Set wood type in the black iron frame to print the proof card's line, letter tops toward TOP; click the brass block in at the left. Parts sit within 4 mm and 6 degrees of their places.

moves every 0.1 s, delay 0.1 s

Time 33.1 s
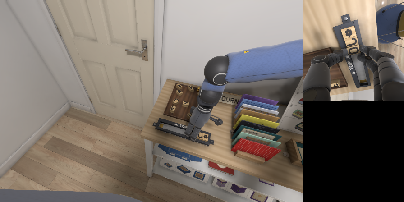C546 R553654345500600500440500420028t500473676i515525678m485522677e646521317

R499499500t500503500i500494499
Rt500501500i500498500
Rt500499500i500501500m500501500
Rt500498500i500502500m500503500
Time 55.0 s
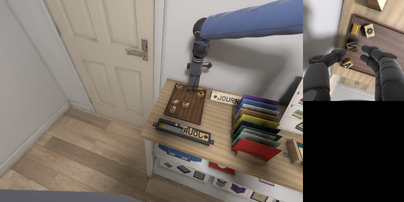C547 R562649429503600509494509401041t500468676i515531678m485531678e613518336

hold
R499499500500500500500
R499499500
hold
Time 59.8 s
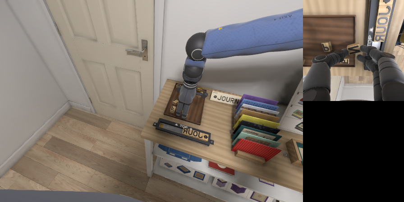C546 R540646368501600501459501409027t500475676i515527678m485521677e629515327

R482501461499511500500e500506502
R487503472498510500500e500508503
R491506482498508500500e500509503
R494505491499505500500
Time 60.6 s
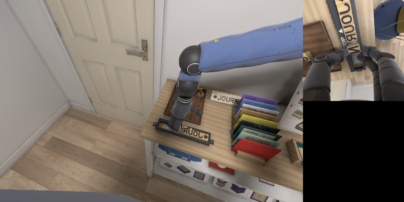C546 R533648351500600499442500418027t500475676i515527678m485521677e629518328

R499499499
hold
hold
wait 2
R500500500500502500500
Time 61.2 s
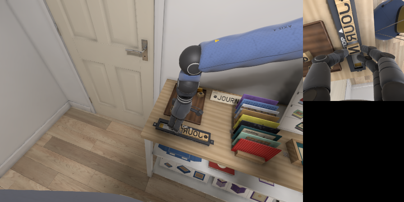C546 R534648351500600500443500418027t500475676i515527678m485521677e629518328

R501501500501504500500
R501503500501504500500
R500505499500503500500
R499506500
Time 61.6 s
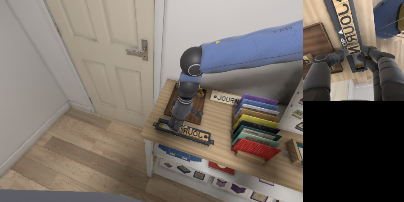C546 R534650351500600500439500421027t500475676i515527678m485521677e630519328

R499506500
R499505500
R499504499
R500503499
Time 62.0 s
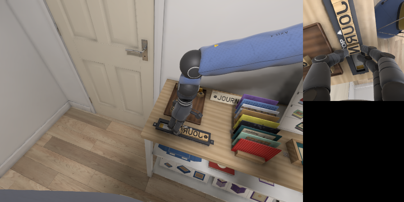C546 R534653352500600500438500421027t500475676i515527678m485521677e630522329

R502501498
hold
hold
hold
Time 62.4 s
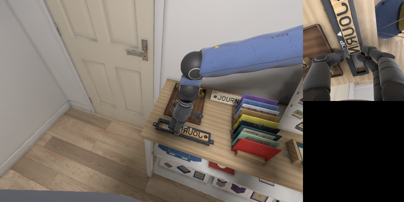C546 R535653351500600500438500421027t500475676i515527678m485521677e630523328

R499500500t500502499i500497499
Rt500501500i500500501
Rt500498500i500502500m500502500
R499498499t500497500i500503500m500503500
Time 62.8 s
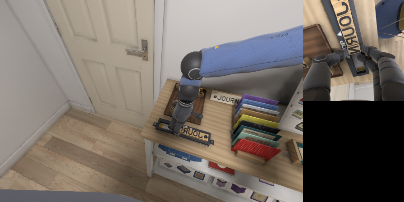C546 R535654351500600500438500421028t500474676i515529679m485521677e630523328

R499497499t500495500i500504499m500505500
R499496499t500495500m500507500
R499494500t500496500i500501500m500507501
R499491502500502500500
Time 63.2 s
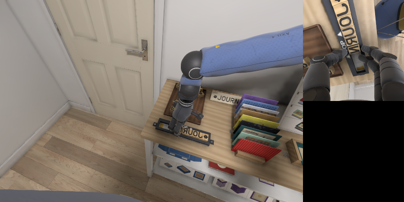C546 R535653351500600500438500421037t500469676i515532678m485526677e631522328

R500487510500506500500i500499500m500504501
R502484519500512500500e501491497
R504488532500520500500
R505493543500527500500
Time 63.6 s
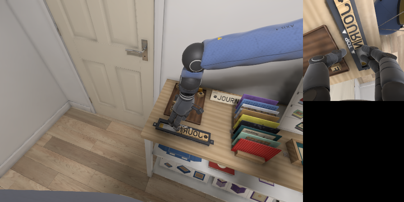C546 R536647357500600500428500431041t500468676i515532678m485531678e631519327

R507498550500532500500
R508499555500534499500e490511509
R507499556500535499500e482500511
R506499556501536499500e477493512
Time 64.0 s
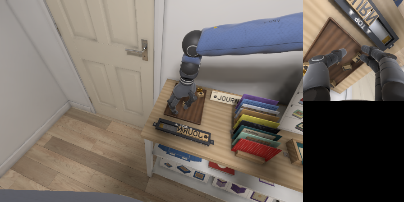C546 R539647380500600499404499471041t500468676i515532678m485531678e628522330

R507498555501535499500e480501512
R507498554501534500500e482513513
R508499555501535499500e480518514
R508500555501536499500e473510515
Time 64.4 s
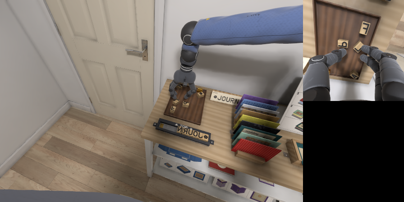C546 R542647404500600498403500524041t500468676i515532678m485531678e619523335

R506500551502535499500e469504515
R505497547502535499500e470509515
R504499538501534499500e476515512
R504501530501533499500e476507510
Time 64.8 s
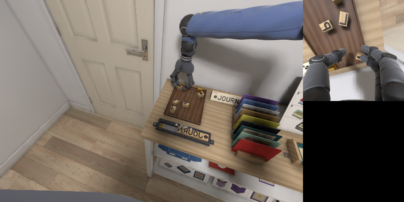C547 R545647425500600498429501570041t500468676i515532678m485531678e607526340

R502503521502528499500e482508508
R501503515502522499500e489513506
R500505507501514500500e494512504
R499503503501507500500
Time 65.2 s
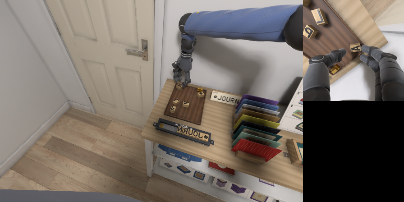C547 R546648434500600499460501592041t500468676i515532678m485531678e599530344

hold
R499499499500501499500
hold
hold
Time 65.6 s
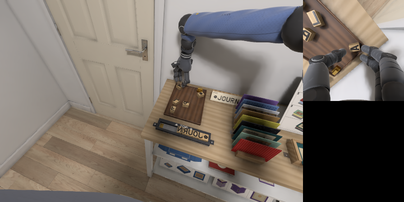C547 R546649435500600499464501593041t500468676i515532678m485531678e599531344

hold
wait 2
R500504500
R501510501
R500514501
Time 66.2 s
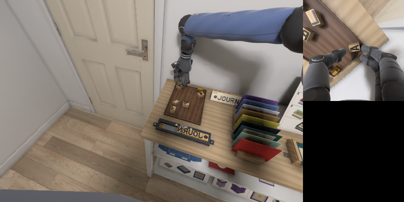C547 R546651435500600500464501593041t500468676i515532678m485531678e598532344

R500513499
R502507495
R505501490
R507499488
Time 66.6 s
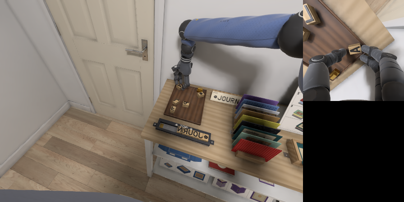C547 R547655434500600500464501593041t500468676i515531678m485531678e599535344

R508499488
R505501492
R502502496
R499502498
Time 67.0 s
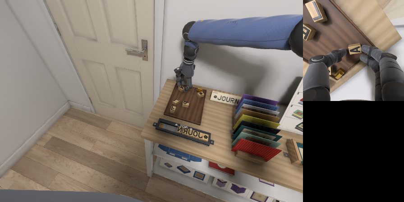C546 R550656430500600500464500593041t500468676i515531678m485531678e605535342

hold
hold
hold
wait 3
Rt500503500i500495500m500496500
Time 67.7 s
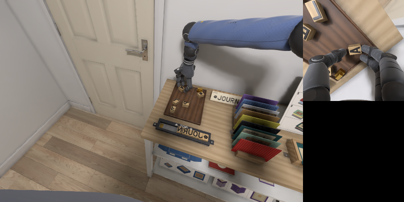C547 R550656430500600500464501593041t500468676i515531678m485531678e605535342

R499500500t500509500m500490500
Rt500504500i500495500m500495500
Rt500504500i500494500m500495500
R499498499501500500500t500501500i500498500m500500499
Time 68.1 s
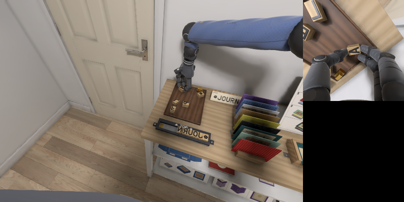C547 R550657430500600500464501593031t500473676i515528678m485525678e605535342

R499496499t500504499i500497499m500498499
R499493499t500505498i500496498m500497499
R498489499t500506498i500495498
R498482498500499500500t500505499
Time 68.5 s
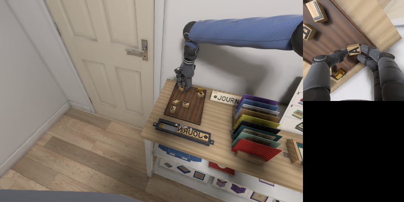C547 R550655430500600500464500593028t500474676i515527678m485523677e606535342

R497477494499496500500e499485498
R494479484499489500500m500499500e504481495
R490484474500482500500i500493498
R488491464500476500500
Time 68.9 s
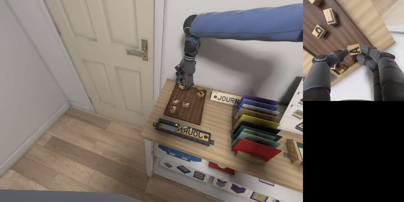C547 R549648427500600500457500590027t500475676i515527678m485521677e608528340

R486496457500470500500
R484499453499467500500e513484490
R483500451499465500500e511483490
R483499450499465500500e510485491
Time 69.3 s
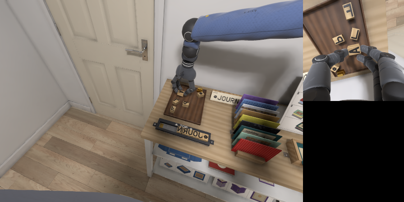C546 R544646409500600501424500565027t500475676i515527678m485521677e615520336

R483499450499466500500e508486492
R483498450499465500500e507485492
R484499451498465501500e505487493
R484499451499465500500e503487494
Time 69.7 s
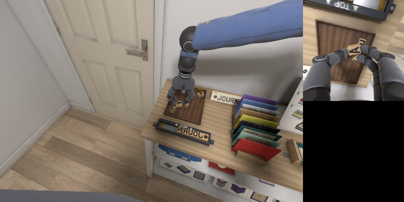C546 R537646385500600501401500511027t500475676i515527678m485521677e619512332

R484500453499466500500e500488496
R485499456499466500500e498489497
R486499460499466500500e498489497
R488500466499467500500e497491498
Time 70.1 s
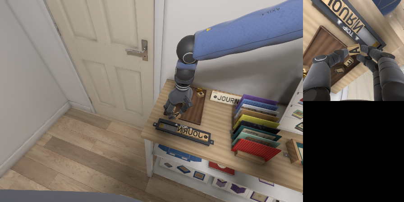C546 R532646365500600501408500460027t500475676i515527678m485521677e619506329

R490501473499468500500e495493500
R492503481499472500500e496497501
R495505487499478500500e496501502
R497505493499487500500e500501501
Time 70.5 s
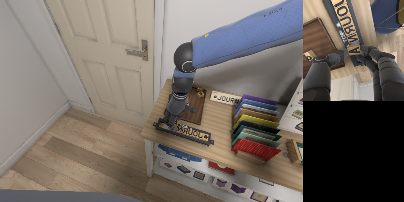C546 R529647354500600500435500424027t500475676i515527678m485521677e617502329

R498503497500494500500
R498501499500498500500
hold
hold
R499499499500500500500
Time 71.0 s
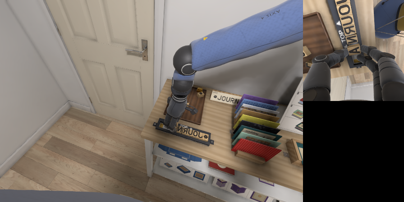C546 R529649353500600500442500418027t500475676i515527678m485521677e616502330

hold
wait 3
R499502500
R499506501
R499508501
